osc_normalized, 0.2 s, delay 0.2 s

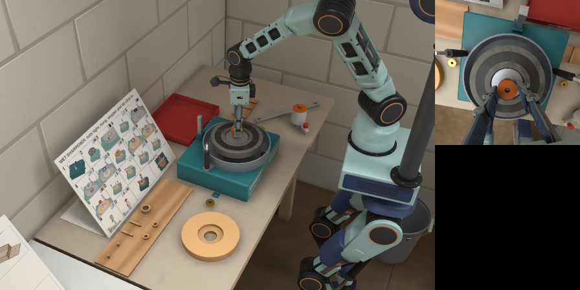R 465 13 963, 1 0 -100, 33 -95 0, 40. Base. Camera 90 1328 2032, 25 -72 -64, -95 -33 1

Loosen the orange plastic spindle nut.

[0.001, -0.002, 0.001, -0.008, 0.006, 0.708, 0.54, 0.000, 0.000, 0.000]
